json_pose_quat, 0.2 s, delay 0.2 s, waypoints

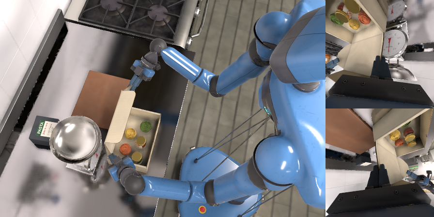R 563 -215 1095, 45 62 -64, -81 59 0, 6. L 588 124 1098, 52 -57 -64, 75 67 1, 2. Base. Camera 401 517 2469, 1 -43 -90, -99 -12 5
{"right": {"position": [0.563, -0.215, 1.095], "rotation": [0.377, -0.413, 0.807, 0.190], "gripper": 0.006}, "left": {"position": [0.588, 0.124, 1.098], "rotation": [0.388, 0.372, 0.826, -0.169], "gripper": 0.002}, "base": [0.000, 0.000, 0.000]}

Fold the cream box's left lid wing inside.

{"right": {"position": [0.551, -0.200, 1.094], "rotation": [0.407, -0.260, 0.868, 0.119], "gripper": 0.000}, "left": {"position": [0.575, 0.106, 1.095], "rotation": [0.405, 0.244, 0.873, -0.115], "gripper": 0.000}}
